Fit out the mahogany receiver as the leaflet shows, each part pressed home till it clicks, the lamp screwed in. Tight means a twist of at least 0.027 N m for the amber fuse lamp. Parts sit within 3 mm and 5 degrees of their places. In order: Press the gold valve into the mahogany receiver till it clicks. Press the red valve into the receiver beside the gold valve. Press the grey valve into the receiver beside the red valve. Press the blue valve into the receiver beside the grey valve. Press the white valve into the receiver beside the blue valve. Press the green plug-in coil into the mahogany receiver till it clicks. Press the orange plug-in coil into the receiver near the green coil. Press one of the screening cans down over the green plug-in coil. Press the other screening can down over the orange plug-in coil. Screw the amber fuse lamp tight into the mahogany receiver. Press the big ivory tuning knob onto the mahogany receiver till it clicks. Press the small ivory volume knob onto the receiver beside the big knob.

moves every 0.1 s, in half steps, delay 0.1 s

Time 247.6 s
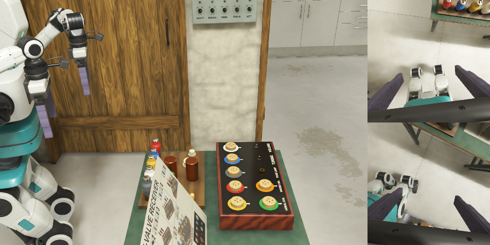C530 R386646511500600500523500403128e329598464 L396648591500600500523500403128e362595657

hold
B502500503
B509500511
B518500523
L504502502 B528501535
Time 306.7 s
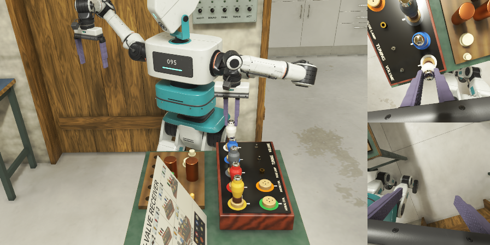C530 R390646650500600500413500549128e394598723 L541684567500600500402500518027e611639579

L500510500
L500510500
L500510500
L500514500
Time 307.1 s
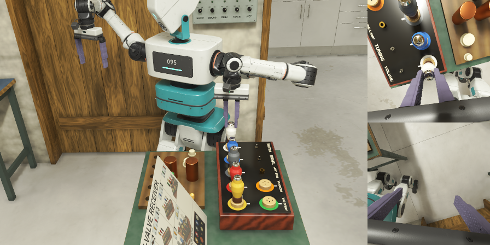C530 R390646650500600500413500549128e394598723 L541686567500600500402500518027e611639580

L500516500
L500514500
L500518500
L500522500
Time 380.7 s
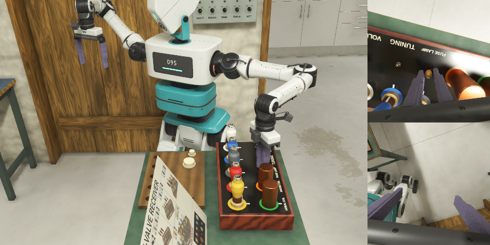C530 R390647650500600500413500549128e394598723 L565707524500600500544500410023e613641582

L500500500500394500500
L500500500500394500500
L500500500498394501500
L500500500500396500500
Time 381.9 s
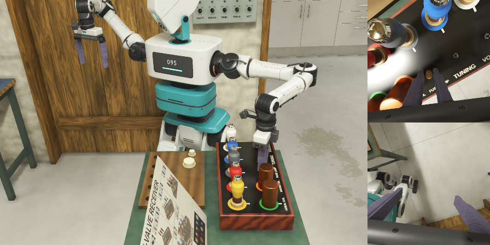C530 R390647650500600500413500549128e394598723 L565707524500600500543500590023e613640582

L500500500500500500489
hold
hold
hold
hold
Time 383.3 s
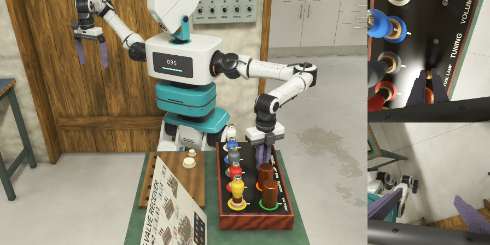C530 R390647650500600500413500549128e394598723 L565707524500600500597500522015e613640582

L499500498500606500500
L499500498498606501500
L497500499498606501500
L497500499500606500500
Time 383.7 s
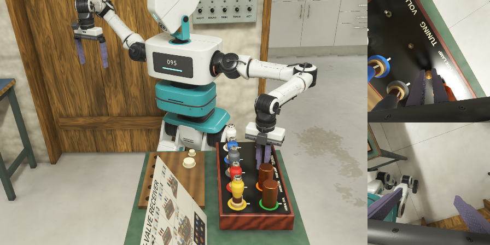C530 R390646650500600500413500549128e394598723 L566707524500600501589500455015e613640582

L497500499500606500500
L497500499500606500500
L497500499501606502500
L498500501501606502500
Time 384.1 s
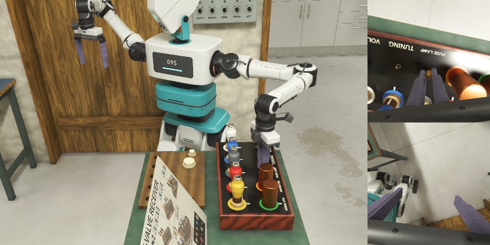C530 R390646650500600500413500549128e394598723 L566707524501600500520500402015e613641582

L498500501500606500500
L498500501500606500500
L498500501501606502500
L498500501501606502500
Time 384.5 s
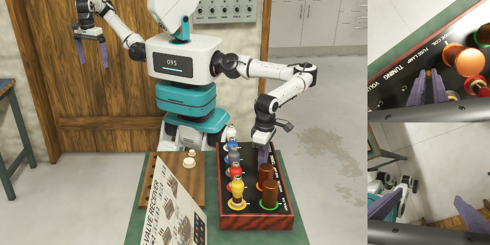C530 R390647650500600500413500549128e394598723 L566707524501600500444500417015e613640582

L498500501500606500500
L500500500500606500500
L499500498500606500500
L499500498500606500500
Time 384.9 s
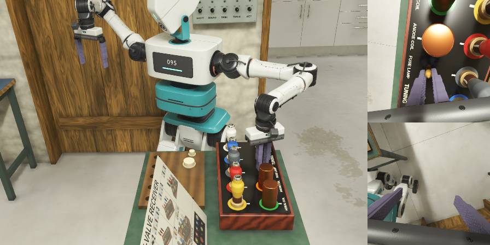C530 R390647650500600500413500549128e394598723 L565707524500600500402500481015e613640582

L499500498500600500513
L497500499500564500500
L498502501
hold
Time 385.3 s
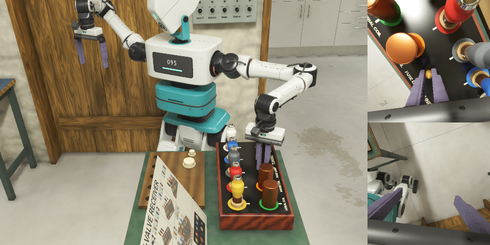C530 R390647650500600500413500549128e394598723 L565707524500600500410500543015e613641582

hold
hold
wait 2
L500478500
L500452500
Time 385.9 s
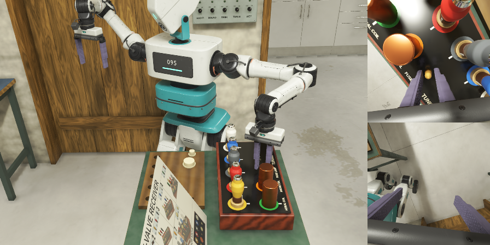C530 R390647650500600500413500549128e394598723 L565707524500600500412500547028e613640582

L500424500
L500410500
L500430500
L498458501500498500500
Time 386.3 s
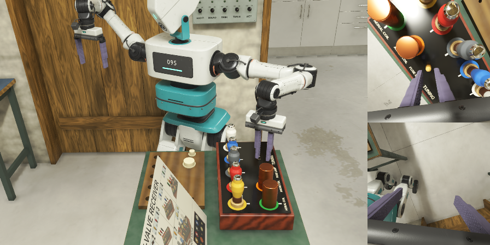C530 R390647650500600500413500549128e394598723 L565692524500600500412500547028e612642580

L497472502
L497474502
L497474502
L497474502
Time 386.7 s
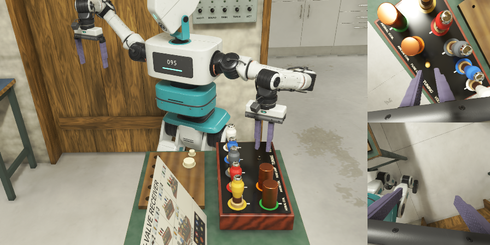C530 R390647650500600500413500549128e394598723 L565685524500600500411500546028e610644578

Re500500500 L495474503e491496489
L490474503500498500536e495486491
Re500496500 L478478511e495484491
Re502498499 L466486518e492484491
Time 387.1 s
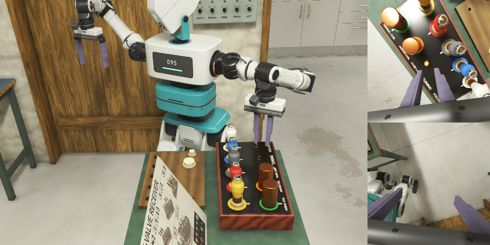C530 R390646650500600500413500549128e394598723 L563678525500600500411500545028e609644576

Re503500498 L463484520e491484489
L463482520500498500500e489484490
L448488529e484486484
L423498542501498502500e476490475
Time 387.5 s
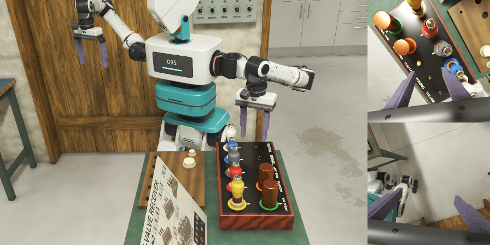C530 R390646650500600500413500548128e394597723 L556675529500600499410501545064e607640573

L408504548501498502500e468494466
L404506550500496500500e459492459
L404506550e453490456
L404506550501498502500e445486456
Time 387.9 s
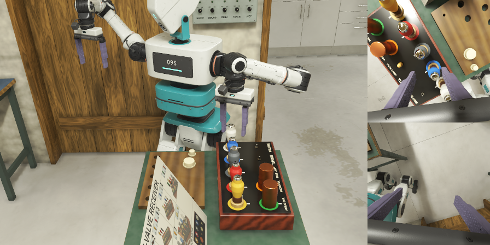C530 R390646650500600500413500549128e394598723 L537675539501600499410501543064e600638566

L403504549
L404504550501498502500
L404510550501496502500e426484458
L409518550503496501500e425484464
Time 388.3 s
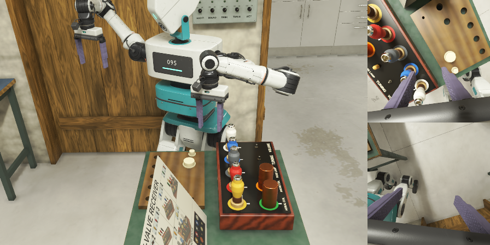C530 R390647650500600500413500549128e394598723 L516676549501600499409501541064e586635556

L423542542e437496473
L440570532501498502500
L464592517
L485602507499498503500
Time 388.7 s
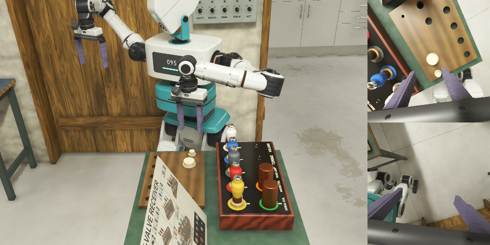C530 R390647650500600500413500549128e394598723 L499686558501600500408501539064e571634549

L497606502
L500604500
L502586499
L502562499
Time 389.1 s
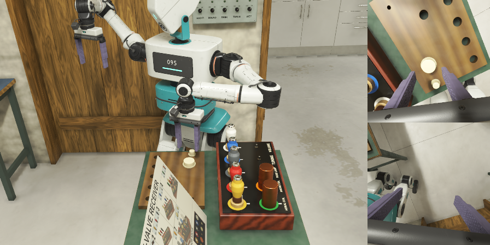C530 R390646650500600500413500549128e394598723 L497708559500600500408500538064e571645548

L500534500
hold
hold
hold
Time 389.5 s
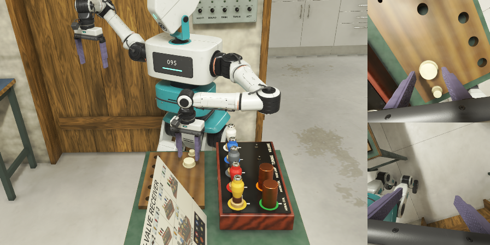C530 R390647650500600500413500549128e394598723 L497717559500600500408500538064e572649549

hold
L500514500
L500528500e500504500
L500534500
L499528498
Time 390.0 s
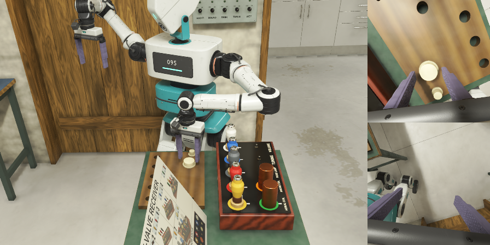C530 R390647650500600500413500549128e394598723 L497720559500600500408500538064e571649549

L500516500
hold
L500500500
L500500500502498499460
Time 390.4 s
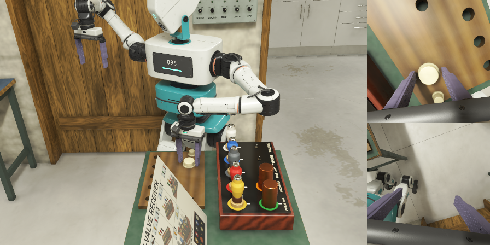C530 R390647650500600500413500549128e394598723 L497724559500600500408500538064e571651549

L500500500502498499460
L500500500500500500460
L500500500500502500460
L500500500500500500490
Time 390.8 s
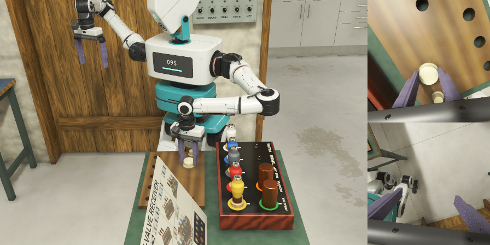C530 R390647650500600500413500549128e394598723 L497724559500600500407500538045e571651549

L500500500500500500490
L500500500500500500490
hold
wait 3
L500478500
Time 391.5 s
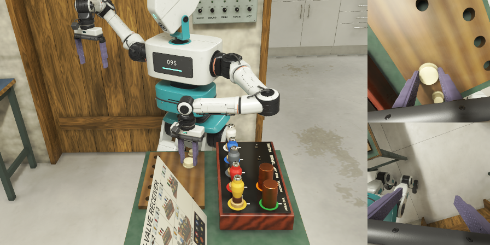C530 R390647650500600500413500549128e394598723 L497724559500600500407500538045e571651549

L500450500
L500420500
L500400500500498500500
L500390500500496500500
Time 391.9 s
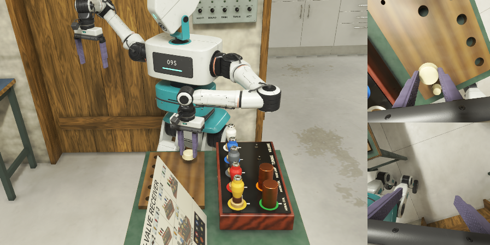C530 R390647650500600500413500549128e394598723 L497711559500600500407500538045e572647549

L502390499500496500500
L511392498502494499500e502448503
L526400493502494499500
L557424487500494500500
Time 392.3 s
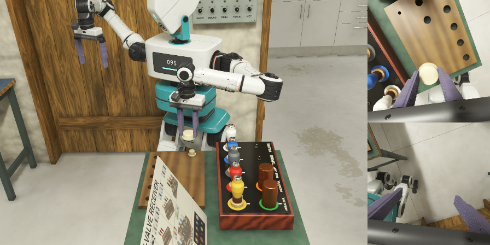C530 R390647650500600500413500549128e394598723 L498690559500600500406500535045e571636549

L584452480
L600476477499496498500
L607494476501494497500
L608502475501494497500
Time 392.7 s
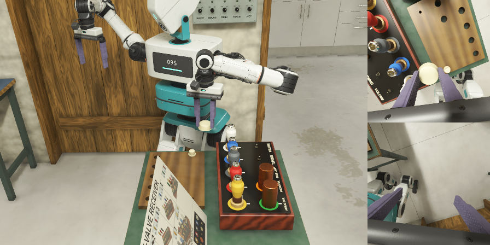C530 R390647650500600500413500549128e394598723 L514678555499600500405499531045e586634556

L610504474499494498500
L608502475499494498500
L608502475501494497500
L608502475
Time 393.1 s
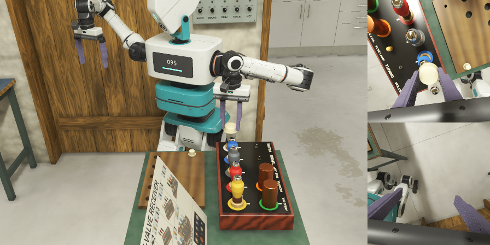C530 R390646650500600500413500549128e394598723 L541678549499600500404499526045e605639571

L607508476499496498500
L592534478499494498500
Re499500498 L573562482499494498500e532516565
L542586489499496498500
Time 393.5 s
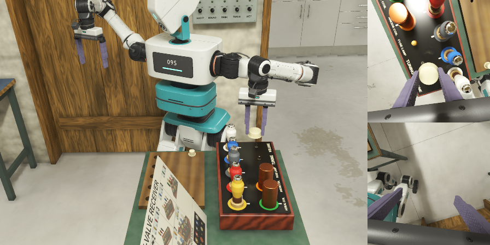C530 R390646650500600500413500549128e394598723 L561681545500600500403500523045e616642588

L514596496
L503582501
L500556500
L498528501
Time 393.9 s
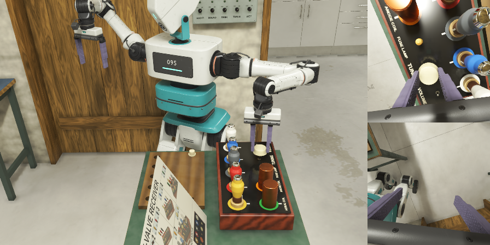C530 R390647650500600500413500549128e394598723 L567702544501600500402501521045e619643595

L498510501
hold
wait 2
L499500498
L499502498
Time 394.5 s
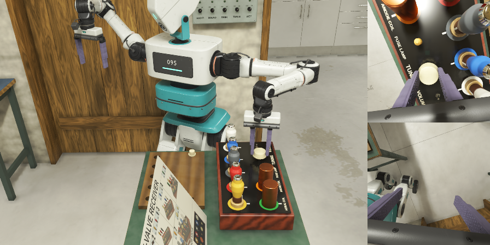C530 R390647650500600500413500549128e394598723 L566704544500600500402500521045e620643596

L499508498
L500510500
L500510500
L500512500
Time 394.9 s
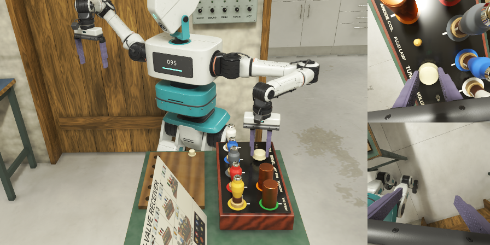C530 R390647650500600500413500549128e394598723 L566706544500600500402500521045e620643596

L500512500
L500512500
L500510500
L500510500
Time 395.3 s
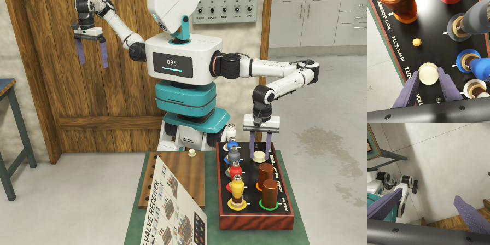C530 R390647650500600500413500549128e394598723 L566708544500600500402500521045e620643596

L500514500
L500518500
L500524500
L500528500
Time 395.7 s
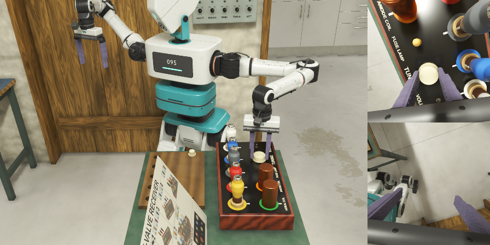C530 R390647651500600500413500549128e394598723 L566708544500600500402501521045e620643596

L502532499
L502536499
L500536500
hold
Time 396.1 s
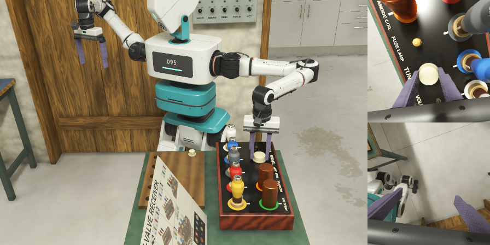C530 R390647651500600499413500549128e394598723 L566709544501600499402501521046e620642596

L500532500503500501500
hold
L500530500
L500514500
L500500500503500501513
L500498500
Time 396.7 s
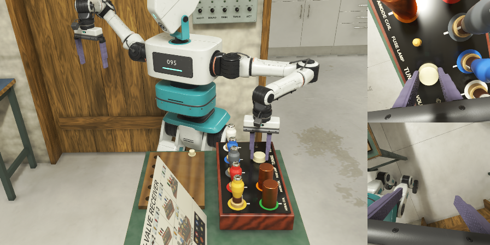C530 R390647650500600500413500549128e394598723 L566709544500600500402500521045e620643596

hold
hold
L500498500
hold
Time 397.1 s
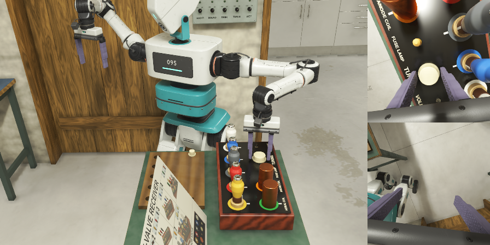C530 R390646650500600500413500549128e394598723 L566709544500600500402500521058e620643596

hold
hold
L500478500
L500450500e501506497
L500422500e497506490
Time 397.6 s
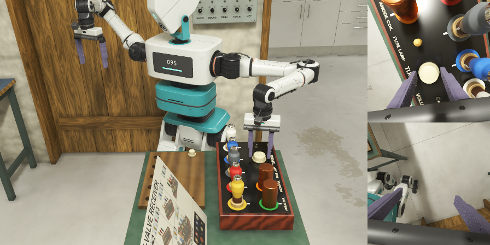C530 R390646650500600500413500549128e394598723 L566705544500600500402500521058e620642596

L498402501e492504479
L485396507
L470404516500500500484
L441436531
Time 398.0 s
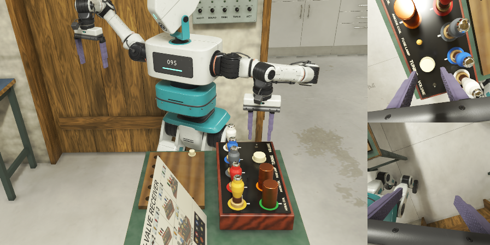C530 R390646650500600500413500549128e394598723 L565687544500600500402500521058e618643592

L416470543
L403492549
L401502553
L399504554
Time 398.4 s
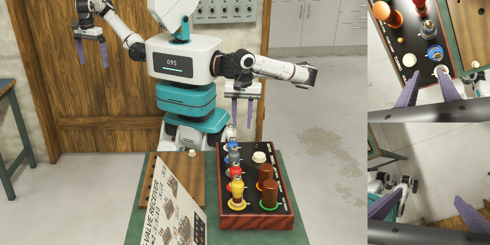C530 R390646650500600500413500549128e394598723 L549678552500600499402500521042e612641580

L398504552e435478427
L396506553e423472427
L397506555
L399506554
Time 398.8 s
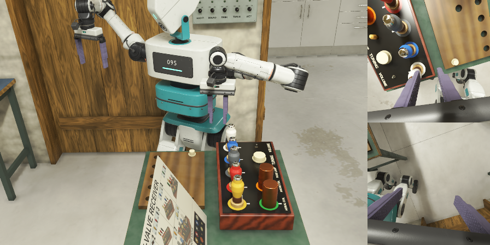C530 R390647650500600500413500549128e394598723 L527678563501600499402501521042e598636564

L401514553
L411538546
L425564538e421508466
L453590523e455528480
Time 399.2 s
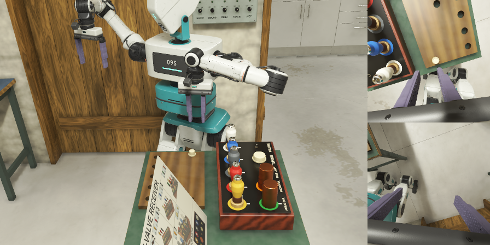C530 R390647650500600500413500549128e394598723 L505684575501600499402501521042e576632551

L479606512e485546490
L494612506
L497606502
L498584501
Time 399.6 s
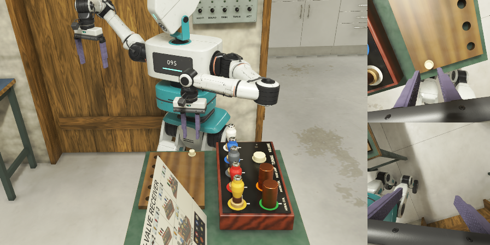C530 R390646650500600500413500549128e394598723 L501706577501600500402501521042e569640548

L500558500
L500530500
hold
hold
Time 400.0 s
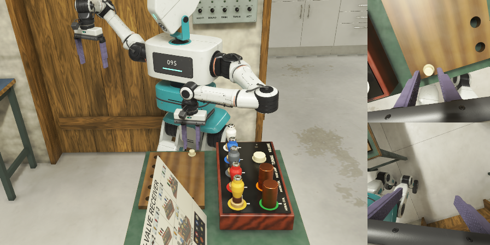C530 R390646650500600500413500549128e394598723 L500717577500600500402500521042e570648548

L500500500
L500502500
L500514500
L500526500
L500532500
